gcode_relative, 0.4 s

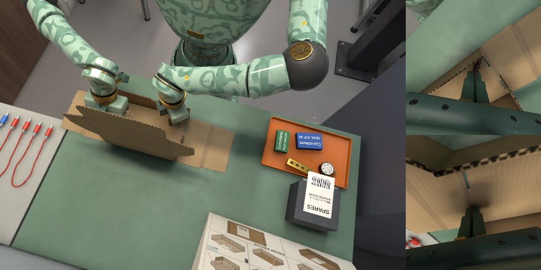R 520 -146 797, 31 2 -95, -8 100 0, 2. L 441 38 832, 0 1 -100, 72 69 1, 2. Base. Camera 741 188 1591, -34 -6 -94, -33 94 6

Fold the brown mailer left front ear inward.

T1 G91 G1 X0.0 Y0.0 Z0.0 A0.0 B0.0 C0.0 S0.4
T2 G91 G1 X-10.5 Y-8.2 Z-0.5 A-0.6 B1.9 C-15.9 S0.0
